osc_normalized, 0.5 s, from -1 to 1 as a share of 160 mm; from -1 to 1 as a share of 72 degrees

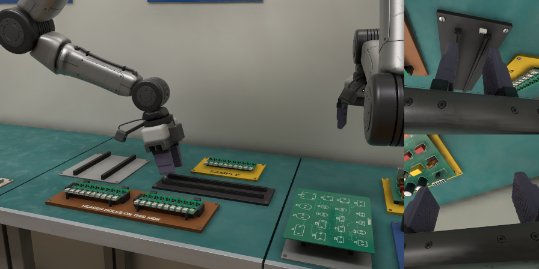R 215 -239 953, 13 -4 -99, 26 97 0, 94. L 100 184 846, 0 -26 -97, 100 -2 0, 34. Base. Camera -724 -172 1186, 91 31 -28, 32 -95 0

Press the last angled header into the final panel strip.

[0.000, 0.000, 0.000, 0.000, 0.000, 0.000, -1.00, 0.003, -0.005, -0.033, 0.000, 0.000, 0.000, 1.00, 0.000, 0.000, 0.000]
